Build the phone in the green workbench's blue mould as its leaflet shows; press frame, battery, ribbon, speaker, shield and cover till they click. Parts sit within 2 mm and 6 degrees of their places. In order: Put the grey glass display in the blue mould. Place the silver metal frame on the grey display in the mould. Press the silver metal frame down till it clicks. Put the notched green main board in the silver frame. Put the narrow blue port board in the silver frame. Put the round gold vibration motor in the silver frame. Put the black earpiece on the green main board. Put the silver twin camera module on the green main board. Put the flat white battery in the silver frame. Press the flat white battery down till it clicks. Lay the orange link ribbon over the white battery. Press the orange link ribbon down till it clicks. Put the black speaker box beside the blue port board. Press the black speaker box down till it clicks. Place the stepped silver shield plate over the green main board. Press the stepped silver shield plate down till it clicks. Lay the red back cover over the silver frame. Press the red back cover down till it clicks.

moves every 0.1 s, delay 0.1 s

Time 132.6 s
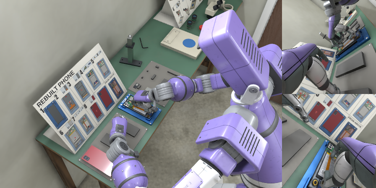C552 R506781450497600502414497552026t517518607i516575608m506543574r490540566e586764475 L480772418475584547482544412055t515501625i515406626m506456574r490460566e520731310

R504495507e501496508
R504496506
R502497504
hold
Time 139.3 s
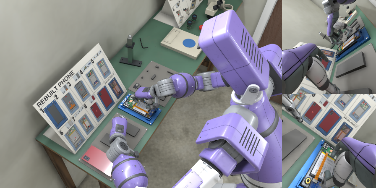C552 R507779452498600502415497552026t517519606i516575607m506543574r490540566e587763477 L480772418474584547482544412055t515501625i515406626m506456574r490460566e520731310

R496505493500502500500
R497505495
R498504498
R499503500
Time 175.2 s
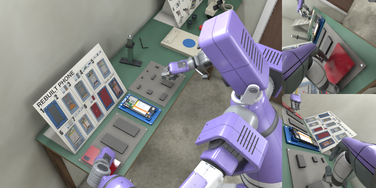C552 R538769486451587511415455475009t518530606i518563608m506544574r490540566e654749500 L463784383456585529447501415050t515498624i515409626m506456571r490460564e523724304

Lr500499498
Lm500500498r500499498
L500498501
L500494501
L501489502t501494500i500504500
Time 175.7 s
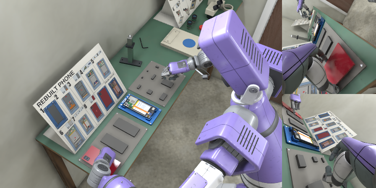C552 R538769486451587511415455475009t518530606i518563608m506544574r490540566e654749500 L463783383456585529447501415049t515497624i515409625m506456569r490459561e523724304

L503486505
L509486515
L516488527
L523491538
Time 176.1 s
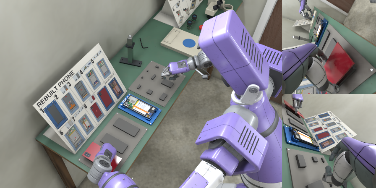C552 R538769486451587511415455475009t518530606i518563608m506544574r490540566e654749500 L466778388456585529447501415049t515497624i515409625m506456569r490459561e522723304

L526494544
L527496546e489512516
L528497547
L529498548
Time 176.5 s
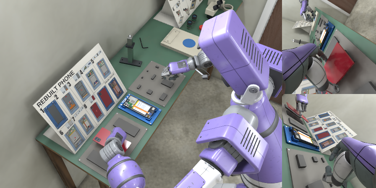C552 R538769486451587511414455475009t518530606i518563608m506544574r490540566e654749500 L476775404455585529447501415049t515497624i515409625m506456569r490459561e519726309

L528499546
L529500547t499495501
L528500546
L528501547
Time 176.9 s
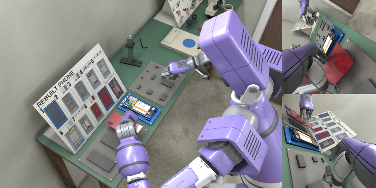C552 R538769486451587511414455475009t518530606i518563608m506544574r490540566e654749500 L490775427456585529447501415049t515497624i515409625m506456569r490459561e513738325

L527501546
L526502542
L523504537
L517507528
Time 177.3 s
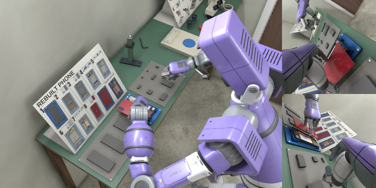C552 R538769486451587511414455475009t518530606i518563608m506544574r490540566e654749500 L500775445456585529447501415049t515496625i515409625m506456569r490459561e511745339

L510509516
R500500500 L505507507
L501502502
L500500500
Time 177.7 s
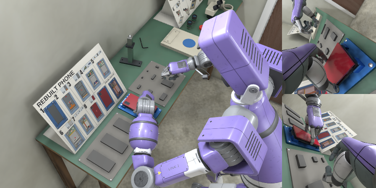C552 R538769486451587511415455475009t518530606i518563608m506544574r490540566e654749500 L505778453456585529447501415049t515496625i515409625m506456569r490459561e511749348

hold
L500501500
L499503499
L499506499
L500505499500500501500
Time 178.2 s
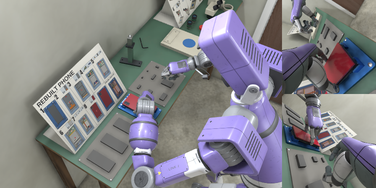C552 R538769487451587511415455475009t518530606i518563608m506544574r490540566e654749500 L505780453456585529447501415049t515496625i515409625m506456569r490459561e512749347

hold
L500500500
hold
Lt500497500
Lt500499500i500501500
Lt500501500i500499500
Lt500501500i500498500
Lt500502500i500498500
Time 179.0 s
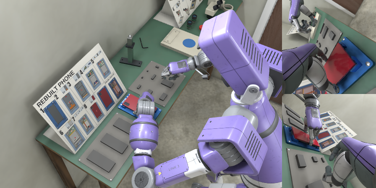C552 R538769487451587511415455475009t518530606i518563608m506544574r490540566e654749500 L505780453455584529447501415050t514498625i515408625m506456569r490459561e512750347

Lt500503500i500497500
Lt500504500i500496500m500500501r500500501
Lm500500503r500501503
Lm500500504r500501504
Lm500500504
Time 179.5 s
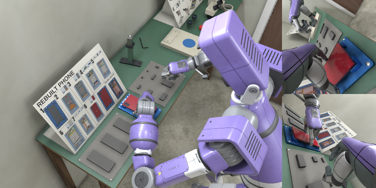C552 R538769487451587511415455475009t518530606i518563608m506544574r490540566e654749500 L505780453455584529447501415057t514502624i515404625m506456570r490459562e512750347

Lt501500500r500500502
L500497500m500500502
L500494500r500500501
L500492500
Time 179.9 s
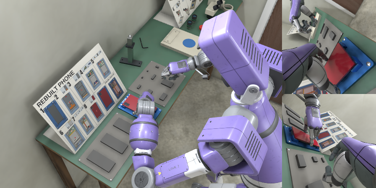C552 R538769487451587511415455475009t518530606i518563608m506544574r490540566e654749500 L505779453455584529447501415057t515502625i515403625m506457574r490460565e511749347

L500492500
L500495500
L500498500
hold
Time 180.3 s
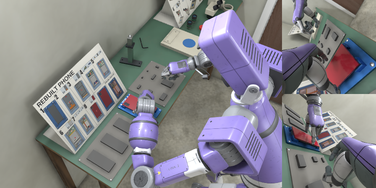C552 R538769487451587511415455475009t518530606i518563608m506544574r490540566e654749500 L505777453455584529447501415057t515502625i515403625m506457574r490460566e511748347

hold
L500499502497489495500
L499498503495479491500
L499498504496475489500
L499499503497474488500
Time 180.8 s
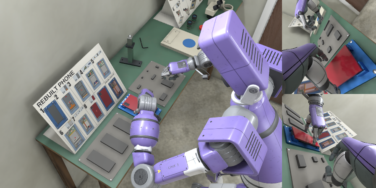C552 R538769486451587511415455475009t518530606i518563608m506544574r490540566e654749500 L505776453457588519460500408057t515502625i515403625m506456574r490460566e511750351

L499499503497475488500e502504517
L498498502498475488500
L497498502500474487500
L498499501501474487500
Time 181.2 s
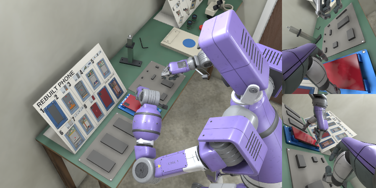C552 R538769487451587511415455475009t518530606i518563608m506544574r490540566e654749500 L505776454470595501498500400057t515502625i515403625m506456574r490460566e512752359

L498499501502476488500
L498499501503475489500
L498500500505475489500
L498500500505476490500
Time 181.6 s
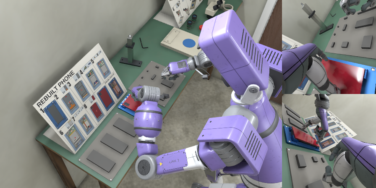C552 R538769486451587511415455475009t518530606i518563608m506544574r490540566e654749500 L504776454490599496536500407057t515502625i515403625m506456574r490460566e515756363

L499502499503485494500
L500504500
L500506500
L500506500
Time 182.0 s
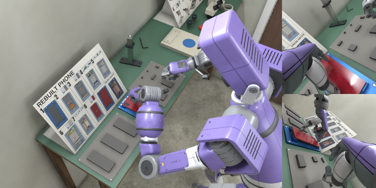C552 R538769487451587510415455475009t518530606i518563608m506544574r490540566e654749500 L504777454500600500556500417057t515502625i515403625m506456574r490460566e518759365

L500507500500500500500
L500509500
L500512500i501500500
L500515499
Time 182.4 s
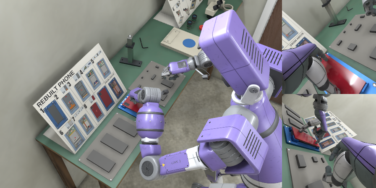C552 R538769486451586511415455475009t518530606i518563608m506544574r490540566e654749500 L504778454500600501556501417058t515503624i514404625m506456574r490460566e519759364

hold
hold
L501509499
L501503499i501498500
L500496499t501498501
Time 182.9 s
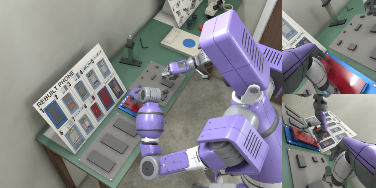C552 R538769486451587511415455475009t518530606i518563608m506544574r490540566e654749500 L504778454500600500556500417058t515503624i515404625m506456574r490460566e519759365

L500490499
L498486497
L497487495t500500499i500501500
L497492495
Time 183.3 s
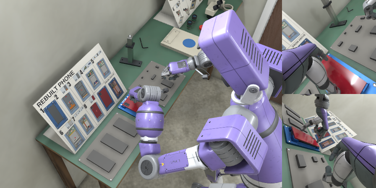C552 R538769487451587511415455475009t518530606i518563608m506544574r490540566e654749500 L504774453500600500556500417057t515502625i516403625m506456574r490460566e517758365

hold
hold
Lt500501500
R500500501t500497500i500503500 L500499500i500499500
R502495503t499492500i499509499 L498491495501502501500t500504500i500497500
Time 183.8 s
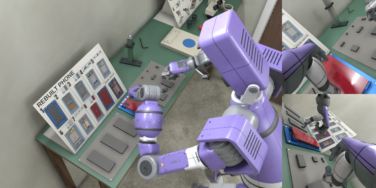C552 R538769487451587510415455475009t518530606i518564608m506544574r490540566e654749500 L503772452500600500556500417058t515503624i516404625m506456574r490460566e517757364

R504490506t497487501i498514499 L495482488503504503500
R505488507t497484507i498516507 L491482478505507506500
R504490506t497487508i498513509 L488488471507511508500e497493454
R502494503 L487492468508513509500
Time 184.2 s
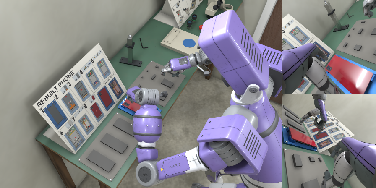C552 R539765489451587511415455475032t515516610i515580612m506544574r490540566e656745502 L500766446493600506548508413062t515506624i515401625m506456574r490460566e515756358

Rt500496503 L487493468509513510500
L487494467509513510500
L487494467509513509500
L486494467509513509500
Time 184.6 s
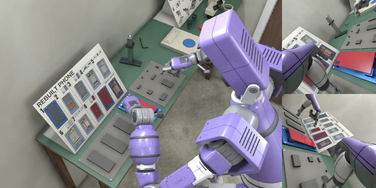C552 R540764490451587510415455475040t515509615i515585616m506544574r490540566e656743503 L493762430480595524525528407062t515506624i515401625m506456574r490460566e519749327

L486495468509513510500
L487496468509513510500
L487496469509513509500
L487495471508513509500
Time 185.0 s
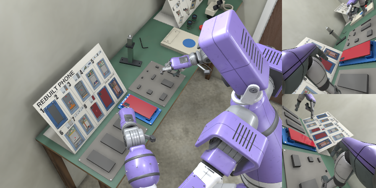C552 R540764489451586510415455475040t515510615i515585616m506544574r490540566e656743503 L487760417474588540501542409062t515506624i515401625m506456574r490460566e525734307

L488495475507511508500e511478479
L492497485505506505500e509494490
hold
hold
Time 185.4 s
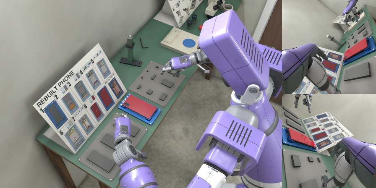C552 R540764489451586511415455475040t515510615i515585616m506544574r490540566e656743503 L484758410471582549489548413062t515506624i515401625m506456574r490460566e528728301

hold
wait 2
R500499501 L500500500
hold
hold
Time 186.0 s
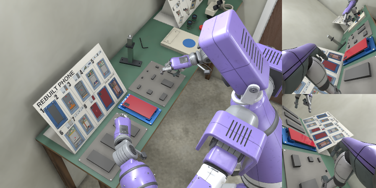C552 R540764490451587511415455475040t515510615i515585616m506544574r490540566e656743503 L484759410471582549489548413062t515506624i515401625m506456574r490460566e528729301

hold
hold
hold
hold
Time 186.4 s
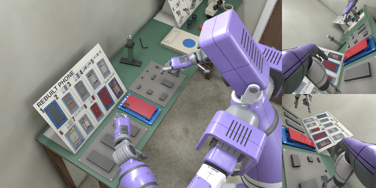C552 R540764490451587511415455475040t515510615i515585616m506544574r490540566e656743503 L484759410471582549489548413062t515506624i515401625m506456574r490460566e528729301

hold
hold
hold
hold
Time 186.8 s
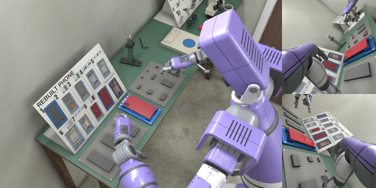C552 R540764490451587511415455475040t515510615i515585616m506544574r490540566e656743503 L484759410471582549489548413062t515506624i515401625m506456574r490460566e528729301

done
